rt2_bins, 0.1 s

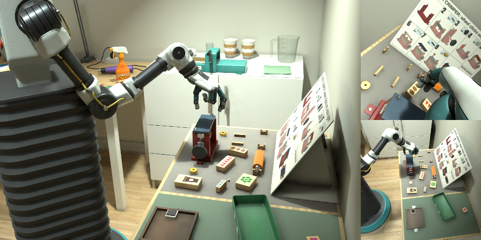R 520 -273 168, 0 0 -100, 77 -64 0, 67, tips 15 6 124, 24 88 125, 7 88 125, -10 40 66, -22 40 60. Base. Camera -113 -1438 728, 37 83 -42, 90 -42 -4

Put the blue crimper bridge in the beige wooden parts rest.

0 124 126 121 128 128 128 76 128 128 128 128 128 128 128 128 128 128 128 128 128 128 128 128 128 128
